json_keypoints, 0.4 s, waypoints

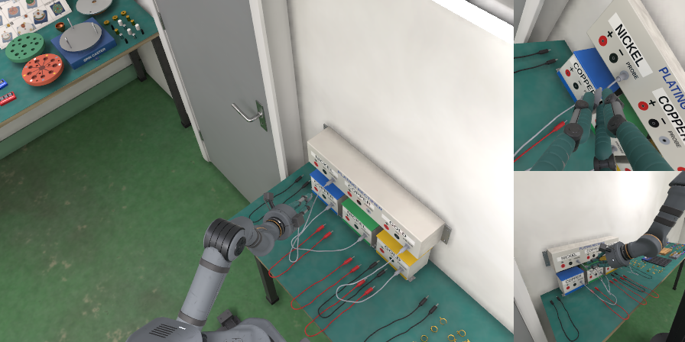R 391 -466 1014, 30 -83 -48, 16 -45 88, 14. Base. Camera -430 100 2564, 53 -27 -80, -60 -79 -14
{"arm": {"points": [355.7, -366.7, 1070.8, 388.7, -458.3, 998.5, 394.0, -473.8, 1028.8]}, "base": [0.0, 0.0, 0.000]}

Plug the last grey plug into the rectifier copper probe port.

{"arm": {"points": [272.5, -415.2, 1073.7, 263.5, -515.9, 1008.2, 262.7, -525.3, 1025.9]}}
